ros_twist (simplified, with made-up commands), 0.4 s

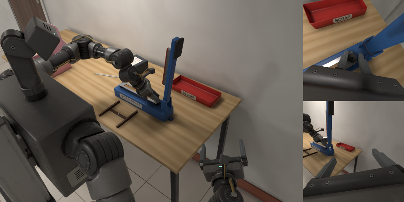R 401 -451 1029, 84 54 -7, 53 -78 32, 110. L 586 12 882, 49 -36 -80, -60 -80 -1, 31. Base. Camera -125 -682 1683, 53 56 -64, 68 -73 -6

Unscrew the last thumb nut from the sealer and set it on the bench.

right_twist: {linear: {x: 0.000, y: 0.000, z: 0.000}, angular: {x: 0.00, y: 0.00, z: 0.00}}
right_gripper: {position: 0.110}
left_twist: {linear: {x: 0.022, y: 0.027, z: 0.002}, angular: {x: 0.00, y: 0.00, z: 0.00}}
left_gripper: {position: 0.030}
cmd_vel: {linear: {x: -0.001, y: 0.000}, angular: {z: -0.003}}
